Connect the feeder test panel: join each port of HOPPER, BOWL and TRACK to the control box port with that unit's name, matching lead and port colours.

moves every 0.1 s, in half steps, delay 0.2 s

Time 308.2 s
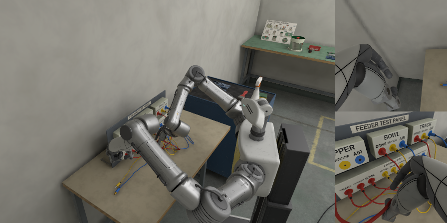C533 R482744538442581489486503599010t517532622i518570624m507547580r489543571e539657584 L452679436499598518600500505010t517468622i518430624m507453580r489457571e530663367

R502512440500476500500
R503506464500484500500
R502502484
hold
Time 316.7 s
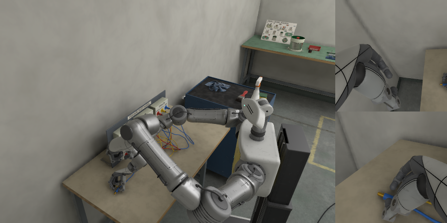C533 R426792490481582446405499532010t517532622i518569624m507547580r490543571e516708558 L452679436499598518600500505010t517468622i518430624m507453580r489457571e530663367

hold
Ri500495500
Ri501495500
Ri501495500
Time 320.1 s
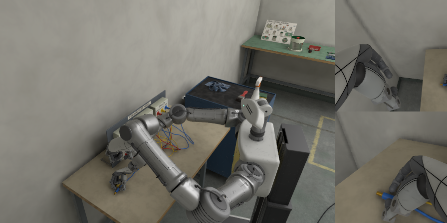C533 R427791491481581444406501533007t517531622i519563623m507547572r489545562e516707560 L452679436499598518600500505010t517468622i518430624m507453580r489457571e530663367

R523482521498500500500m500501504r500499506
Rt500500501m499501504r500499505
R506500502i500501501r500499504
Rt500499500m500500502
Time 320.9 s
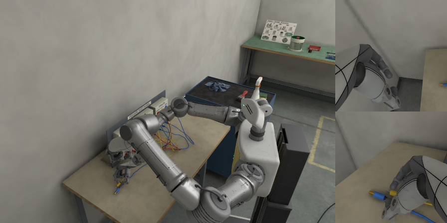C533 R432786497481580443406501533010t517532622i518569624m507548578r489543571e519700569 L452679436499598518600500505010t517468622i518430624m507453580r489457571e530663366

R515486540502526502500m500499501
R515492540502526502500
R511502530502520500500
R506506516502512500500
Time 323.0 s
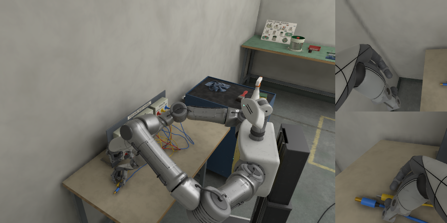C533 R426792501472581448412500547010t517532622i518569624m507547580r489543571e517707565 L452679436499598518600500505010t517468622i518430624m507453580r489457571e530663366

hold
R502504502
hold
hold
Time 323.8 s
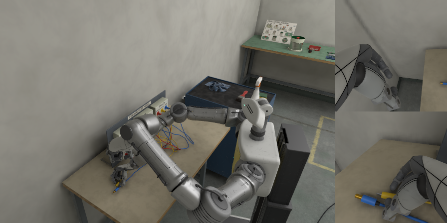C533 R425793501473581448412501547008t517533622i518568624m507547580r489543571e517707565 L452679436499598518600500505010t517468622i518430624m507453580r489457571e530663366

Rt500500499i500494500
Rt500500499i500494500
Ri501494499
Rt500503500i500498498
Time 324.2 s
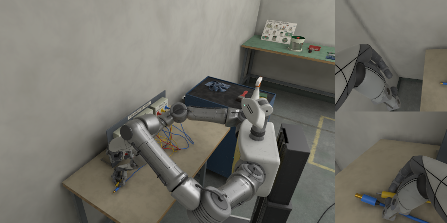C533 R425793501473581448412501547004t517533622i519561624m507547580r489543571e517708565 L452679436499598518600500505010t517468622i518430624m507453580r489457571e530663366

Rt501506499i501496497m500500497r500500497
hold
Rm500500496r500500497
Rm500500497r500500497
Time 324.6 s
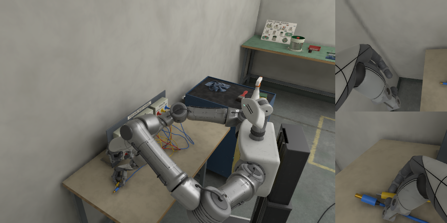C533 R425793501473581448412501547003t517533622i519559623m507547578r489543569e517708565 L452679436499598518600500505010t517468622i518430624m507453580r489457571e530663366

Rm500500497r500500497
Rm500500497r500500497
hold
Rt501507499i501495498m500500497r500501498
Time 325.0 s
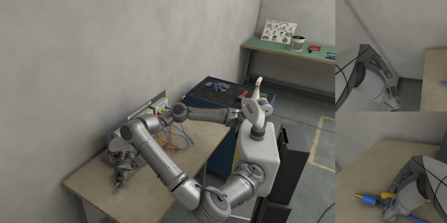C533 R425793501473581448412501547003t517533622i520559623m507547574r489543565e517708565 L452679436499598518600500505010t517468622i518430624m507453580r489457571e530663366

R502500502t501511498i502492496m500501497
R502496502t501513496i502489494r500501498
R502482502t501513496m500501498r500501498
R504464500500502500500t501513496m500501498r500501498
R514444494500510500500t501511497i501491495m500501498r500501498
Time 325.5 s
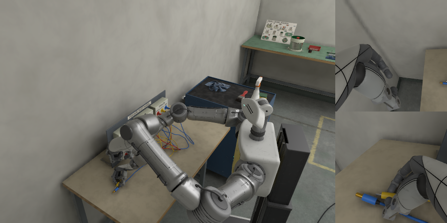C533 R425793501473581448412501547002t517535622i520559623m507548570r489544563e517707565 L452679436499598518600500505010t517468622i518430624m507453580r489457571e530663366

R524432491498518498500t500507498i500495497r500501499
R534428485496526496500t500506499r500501499
R543426479494534494500t500507498i501493497
R545426477494538494500t501508497i502492496
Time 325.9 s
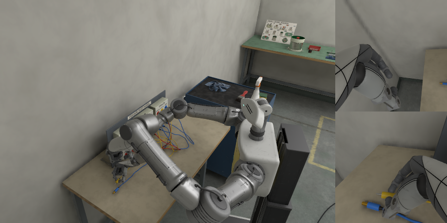C533 R427783500469581449415501553003t517535622i519559623m507549568r489546561e518699566 L452679436499598518600500505010t517468622i518430624m507453580r489457571e530663366

R545424475494538494500t501510497i502491496
R547424475494538494500t501511497i502489495
R547424475496538492500t501512496i502488494
R545424475496540492500t501512496
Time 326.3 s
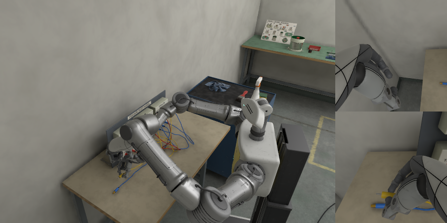C533 R435767496460580455432507573003t517535622i520559623m507549568r489546560e519687562 L452679436499598518600500505010t517468622i518430624m507453580r489457571e530663366

R545424473494540492500t501513496i502488493
R545424475494538494500t501513496
R545426479494538494500
R540436493494540494500
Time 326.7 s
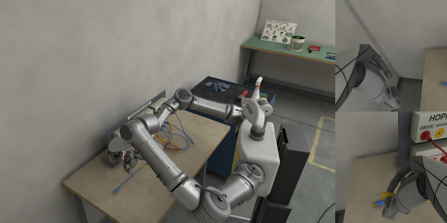C533 R444752491452580465456513589002t517536622i521559624m507549568r489546560e521677554 L452679436499598518600500505010t517468622i518430624m507453580r489457571e530663366

R538452513492540496500
R531474541492538498500e508484502
R524490565492540498500
R522500579492540498500
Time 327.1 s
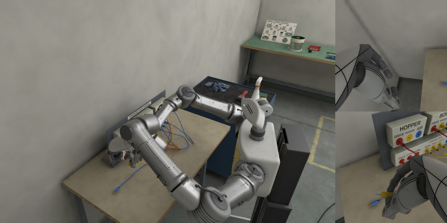C533 R453738491445580476486520597002t517536622i522559624m507549568r489546560e524669549 L452679435499598518600500505010t517468622i518430624m507453580r489457571e530663367

R522502583492540500500
R520504585492540500500
R520504585492540500500
R520504585492540500500
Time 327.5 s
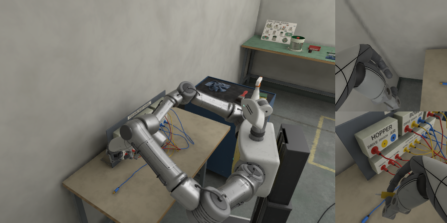C533 R456738505441579486511525596002t517536622i522559624m507549568r489546560e524668556 L452679436499598518600500505010t517468622i518430624m507453580r489457571e530663367

R520506583492538500500
R518506581492538500500
R514504576492534500500t503511496i500490494
R500506568494526498500t503509497i500491495
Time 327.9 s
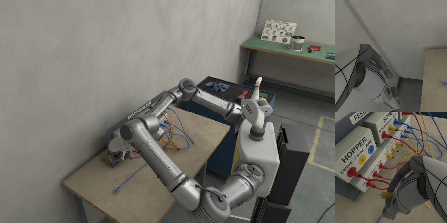C533 R460739525438579500540531586002t517536622i522559624m507549568r489546560e527669569 L452679436499598518600500505010t517468622i518430624m507453580r489457571e530663367

R484510556498518498500t503506498i499495497m500500499
R469510541500510500500t503506498
R461512533t503506498i500494497
R461510531t503506498
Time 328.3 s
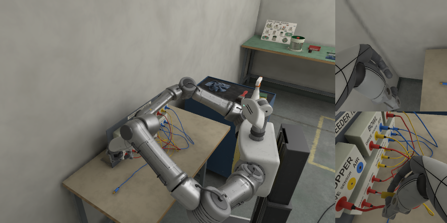C533 R459741538440579507554534577002t517536622i521559624m507549568r489546560e527671575 L452679436499598518600500505010t517468622i518430624m507453580r489457571e530663367

R465510529t503507498i501492496m500500501
R473506521t503509498i501490496
R484504514t503507498i501492496
R494500508t503506498i501493497
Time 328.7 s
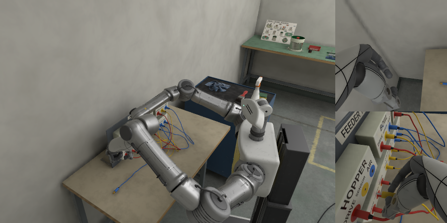C533 R450744545440580509556534576002t517536622i519560624m507549567r489546560e526676575 L452679436499598518600500505010t517468622i518430624m507453580r489457571e530663367

Rt503505498i501494497
Rt503505499
Rt503506499
Rt503506499
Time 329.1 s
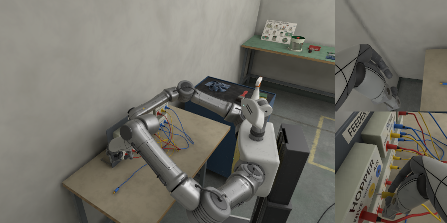C533 R448744546440579509555534576003t517535622i519560624m507549568r489546560e525676575 L452679436499598518600500505010t517468622i518430624m507453580r489457571e530663367

Rt503506498
R502498500t503506498
R500498500t503506498
Rt503506499
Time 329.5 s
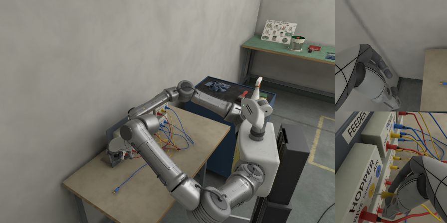C533 R448744546440579509555534576003t517535622i519560624m507549568r489546560e525676575 L452679436499598518600500505010t517468622i518430624m507453580r489457571e530663367

Rt503506499
Rt503506499
Rt503506498
R504498504t503506498
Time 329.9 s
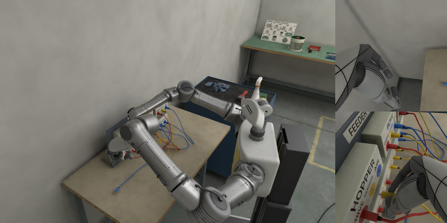C533 R448744546440579509555534576003t517535622i519560624m507549568r489546560e525676574 L452679436499598518600500505010t517468622i518430624m507453580r489457571e530663367

R504498504500502502500t503506498
R502498506t503506499
R500498508502504504500t503506499
R498498510t503506499
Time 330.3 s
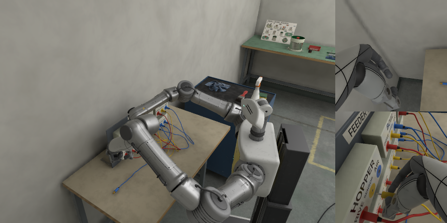C533 R448744546439579509556534576003t517535622i519560624m507549568r489546560e525676575 L452679436499598518600500505010t517468622i518430624m507453580r489457571e530663367

R496498510502502502500t503506498
R496498510t503506498
R496498508t503506498
Rt503506498
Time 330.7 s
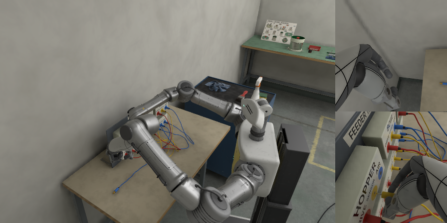C533 R447744548438578511556534575003t517535623i519560624m507549568r489546560e525677574 L452679436499598518600500505010t517468622i518430624m507453580r489457571e530663367

Rt503506498
Rt503505499
Rt503505499
Rt503505499
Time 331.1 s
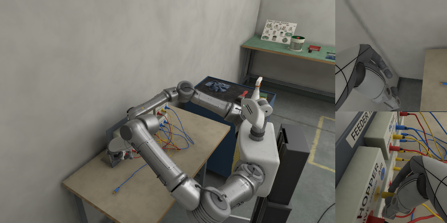C533 R446744549438578511557534575002t517535622i519560624m507549568r489546560e525677574 L452679436499598518600500505010t517468622i518430624m507453580r489457571e530663367

R500498504t503510496i502489494m500500501r500500501
R496498506500502500500t503516494i503484491
R490500510t504517494i504483490
R484502514t504520492i504480487
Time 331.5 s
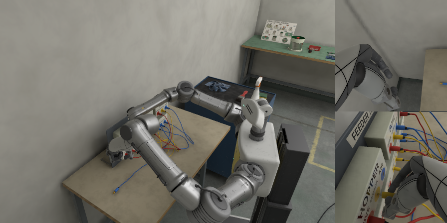C533 R445744549438578511557534575002t517536622i519559624m507549568r489546561e525677574 L452679436499598518600500505010t517468622i518430624m507453580r489457571e530663367

R482504515t504524490i504477484m500500499r500500499
R484504516t505527488i506475482
R483502518500500502500t505531486i507472480
Rt504534483i507470477
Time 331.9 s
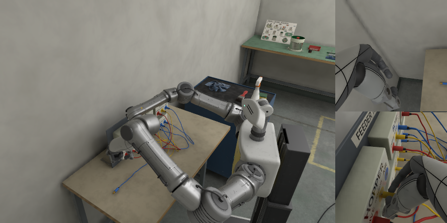C533 R443744550438578512557534575001t517536622i520559623m507549568r489546561e524678573 L453679435499598518600500505010t517468622i518430624m507453580r489457571e530663367

R492500510t505535481i508469475
R496498510t505535481
Rt505535481
R496498510t505535481
Rt505535481
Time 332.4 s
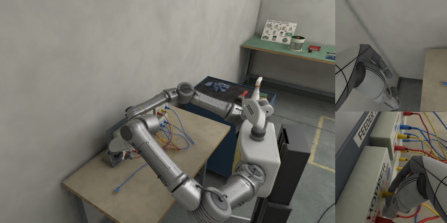C533 R443744550438577512557534575001t517537622i519559623m507549568r489546560e524678573 L452679435499598518600500505010t517468622i518430624m507453580r489457571e530663367

Rt505535481
Rt505535481
R498498508t502519492i504482489
R502498506500500500500t500499500i500499500
R504496504i500501500
R506492502
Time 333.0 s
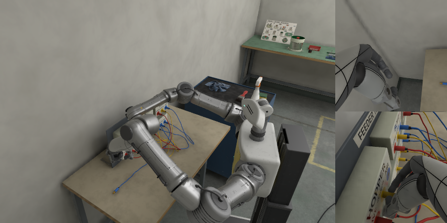C533 R443744550438577512556534575001t517537622i519559623m507549568r489546560e524678574 L452679435499598518600500505010t517468622i518430624m507453580r489457571e530663367

R512484494498498500500t500500499i500501500
R522474489500494500500i500501500
R537468481502488500500t499496500i499506500m500500501r500499501
R549466473504480498500i499508500m500499506r500498505
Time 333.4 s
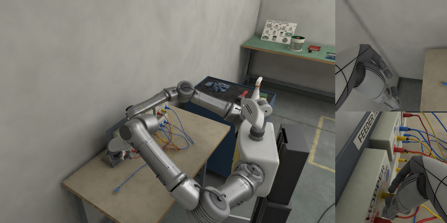C533 R444742550438578510556534576003t517535622i519561623m507549568r489546560e525677574 L452679436499598518600500505010t517468622i518430624m507453580r489457571e530663367

R555468468506472496500r500499506
R557468466506466496500t500500501m500500506r500499506
R549476457506464496500t500501500m500500506r500499506
R532484447506464498500i500501500m500499506r500499505
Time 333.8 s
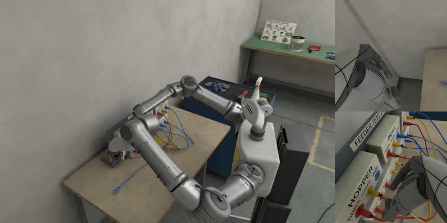C533 R454736543437578503542531585010t517531622i518568623m507548573r489545565e529669578 L452679436499598518600500505010t517468622i518430624m507453580r489457571e530663367

R510494436508464498500m500500502
R490506428508464498500m500500502
R480514419508464500500e479504449
R476514419506464500500
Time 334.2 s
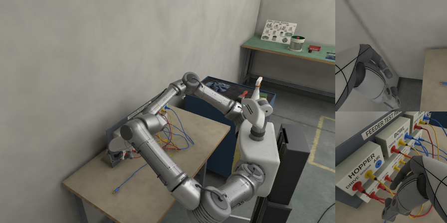C533 R459733530439579491518525595010t517532622i518569623m507547579r489544571e532664577 L452679436499598518600500505010t517468622i518430624m507453580r489457571e530663367

R476512419506464500500
R474512419506462502500
R474518423506462504500
R472526435508464504500
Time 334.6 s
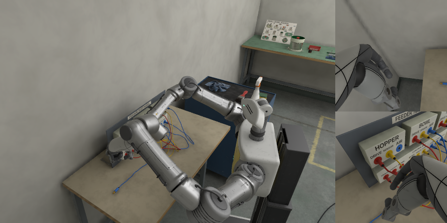C533 R453737512444580479492520598010t517532622i518570623m507547580r489544571e527666567 L452679436499598518600500505010t517468622i518430624m507453580r489457571e530663367

R469540453506464504500
R467558473506462504500
R462570491506462504500
R462574499506464504500
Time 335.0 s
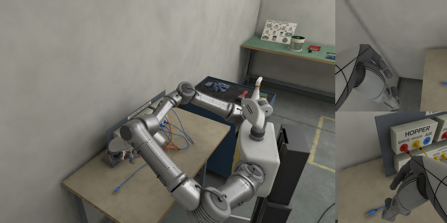C533 R447744499450581469466514593010t517532622i518570623m507547580r489544571e524671559 L452679435499598518600500505010t517468622i518430624m507453580r489457571e530663367

R464576501504464506500
R464576501504464506500
R470576503504464506500
R476574505504464508500
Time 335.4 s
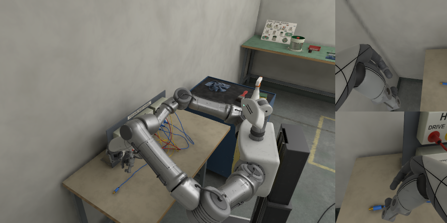C533 R439760497457581460441509580010t517532622i518570623m507547580r489544571e520681561 L452679436499598518600500505010t517468622i518430624m507453580r489457571e530663367

R484572508504464508500
R492566510504466506500
R496554510502472506500
R498538508502480504500
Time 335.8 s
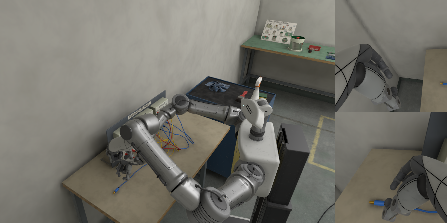C533 R434776497465581453422503562010t517532622i518570623m507547580r489544571e518692564 L452679436499598518600500505010t517468622i518430624m507453580r489457571e530663367

R500520506502490504500
R502508504500496502500
R504500502
hold
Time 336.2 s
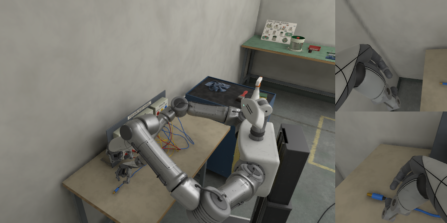C533 R433784497470581450414500552010t517532622i518570623m507547580r489544571e518699567 L452679436499598518600500505010t517468622i518430624m507453580r489457571e530663366

hold
R502498502
hold
R496504496
R490508488
R481516479
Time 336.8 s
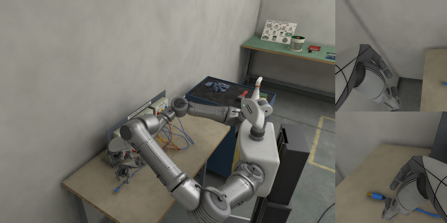C533 R433784497470581449414500552010t517532622i518570623m507547580r489544571e518699567 L452679436499598518600500505010t517468622i518430624m507453580r489457571e530663366

R475520473
R477524475
R485522482
R494520492
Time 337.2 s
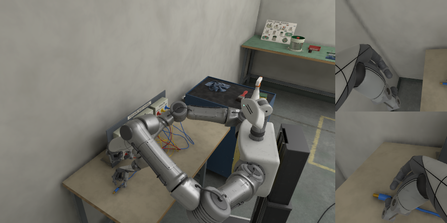C533 R428788493470581450414500552010t517532622i518570623m507547580r489544571e517703561 L452679436499598518600500505010t517468622i518430624m507453580r489457571e530663366

R500518498
R502516502
R502510502
hold
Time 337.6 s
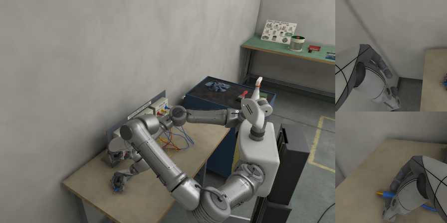C533 R426793491470581449414500552010t517532622i518570623m507547580r489544571e516708557 L452679436499598518600500505010t517468622i518430624m507453580r489457571e530663367

R504502502
Rt500500501e498500492
hold
hold
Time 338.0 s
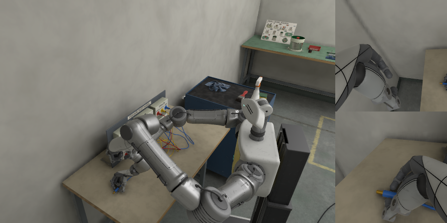C533 R426793491470581449414500552010t517532622i518570623m507547580r489544571e516710557 L452679436499598518600500505010t517468622i518430624m507453580r489457571e530663367

Rt500500501i500499501
Rt500504500i500496500
Ri500495500
Rt501505500i501495500
Rt501504500i501495500
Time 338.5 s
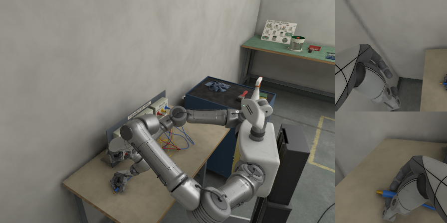C533 R426793491470581449414500552009t517533622i518568624m507547580r489544571e516709556 L452679436499598518600500505010t517468622i518430624m507453580r489457571e530663367

Rt500504500i500495500
Rt500501500i500499500
Rt500503499i500497498m500500498r500500499
Rt500504499i500496498m500500496r500500497
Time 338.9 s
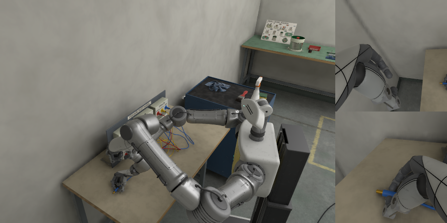C533 R426793491470581449414500552002t517537622i519563624m507547580r489544571e516709556 L452679436499598518600500505010t517468622i518430624m507453580r489457571e530663367

Rt500505499
Rt500505499i501496498m500500497r500500497
Rt500504499m500500497r500500497
hold
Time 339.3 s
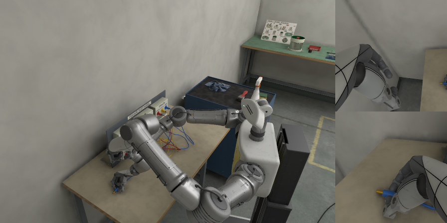C533 R426793491470581449414500552002t518537622i519563623m507547576r489544568e516709556 L452679436499598518600500505010t517468622i518430624m507453580r489457571e530663367

Rt500506498i501495498m500500497r500500497
R502498500t500510497i501491496m500500497r500501497
R502494500t501512496i502489495m500500497
R504480500t501512496i502489495m500500497r500501498
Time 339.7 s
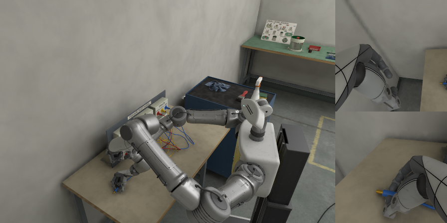C533 R426793491470581449414500552001t518538622i519563623m507547573r489544565e516709556 L452679436499598518600500505010t517468622i518430624m507453580r489457571e530663367

R508462502500502500500t500507498i501492497m500501497r500501498
R514444502498508500500t500504499i500495498r500501498
R522430501498516498500t500504499r500501498
R532422499496526496500t500505498
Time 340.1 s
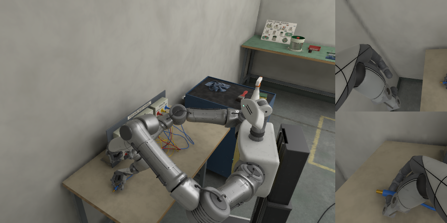C533 R427788491469581450415500553001t518538622i519563623m507548569r489545562e516706557 L452679436499598518600500505010t517468622i518430624m507453580r489457571e530663367

R540418499494532494500t500507498i501493497
R546416499494536494500t500508497i501492496
R546416499496538494500t501509497i502491496
R546414499494538494500t500511496i502490495
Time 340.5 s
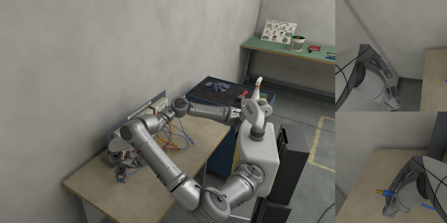C533 R433772491462580454427505568001t518538622i519563623m507548568r489546560e517693558 L452679436499598518600500505010t517468622i518430624m507453580r489457571e530663367

R546416499494538492500t500512496i502489495r500501500
R544416497494538492500t501512496
R544416497494538494500t500512496i502488495
R544418499494538494500t500512496i502488494m500500499
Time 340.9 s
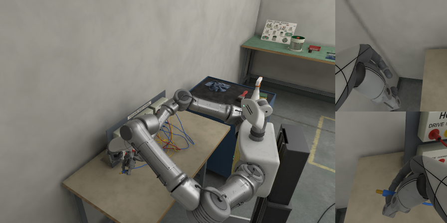C533 R443752491452580463453512587001t518539622i519563623m507548568r489547560e521678555 L452679436499598518600500505010t517468622i518430624m507453580r489457571e530663367

R544424507494540494500t500511496
R541444525494538494500t500512496
R539464547492538496500t500512496
R534486569492538498500t500512496
